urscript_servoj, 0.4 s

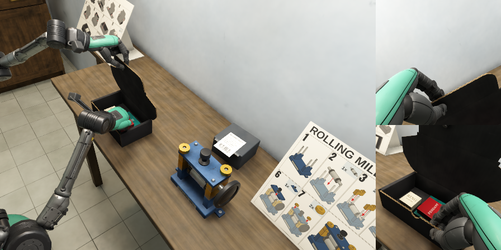R joints 48 27 -21 103 49 -76 26, 600 -101 882, -1 42 -91, 97 22 9, 0, tips 16 39 124, 24 54 126, 7 50 123, -10 41 58, -21 40 52. L joints 85 11 -48 83 22 -75 51, 705 -24 1051, 41 -21 -89, -91 1 -42, 0, tips 15 -38 124, 24 -52 125, 7 -51 125, -10 -40 59, -21 -40 54. Torso joints 170. Base. Camera 334 -767 1559, 49 53 -69, 78 -63 7
servoj([0.8344, 0.4782, -0.3725, 1.8046, 0.8517, -1.3271, 0.4534]) # right
rq_move(255) # right
set_thumb([0.016, 0.039, 0.124]) # right
set_index([0.024, 0.054, 0.126]) # right
set_middle([0.007, 0.050, 0.123]) # right
set_ring([-0.010, 0.041, 0.058]) # right
set_little([-0.021, 0.040, 0.052]) # right
servoj([1.4828, 0.1876, -0.8419, 1.4407, 0.3796, -1.3025, 0.8828]) # left
rq_move(255) # left
set_thumb([0.015, -0.038, 0.124]) # left
set_index([0.024, -0.052, 0.125]) # left
set_middle([0.007, -0.051, 0.125]) # left
set_ring([-0.010, -0.040, 0.059]) # left
set_little([-0.021, -0.040, 0.054]) # left
set_torso([0.170])
set_base([0.000, 0.000, 0.0000])

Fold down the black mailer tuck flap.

servoj([0.8352, 0.4780, -0.3725, 1.8038, 0.8538, -1.3274, 0.4518]) # right
set_thumb([0.018, 0.058, 0.116]) # right
set_index([0.021, 0.042, 0.121]) # right
set_middle([0.006, 0.044, 0.120]) # right
set_ring([-0.010, 0.041, 0.057]) # right
servoj([1.3718, 0.2660, -0.8707, 1.6083, 0.2033, -1.1690, 0.9789]) # left
set_thumb([0.017, -0.057, 0.115]) # left
set_index([0.021, -0.041, 0.121]) # left
set_middle([0.005, -0.042, 0.120]) # left
set_ring([-0.010, -0.041, 0.057]) # left
set_little([-0.022, -0.042, 0.051]) # left
set_base([0.000, 0.000, 0.0004])
